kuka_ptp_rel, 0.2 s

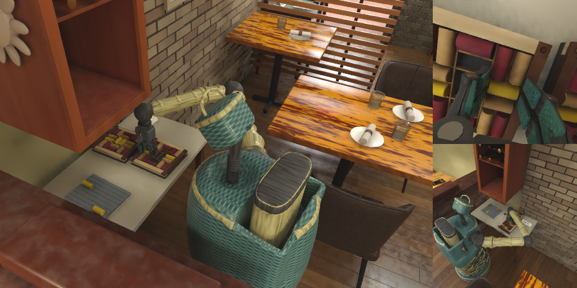R joints 98 52 89 120 -83 -92 -27, 627 -175 50, 0 1 -100, 100 10 0, 54. Torso joints 407. Base. Camera -338 755 1202, 40 -66 -64, -83 -55 5

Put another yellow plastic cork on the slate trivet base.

PTP_REL {A1 0.04, A2 0.06, A3 0.34, A4 0.00, A5 0.21, A6 -0.31, A7 -0.02}
GRIP(62.7)
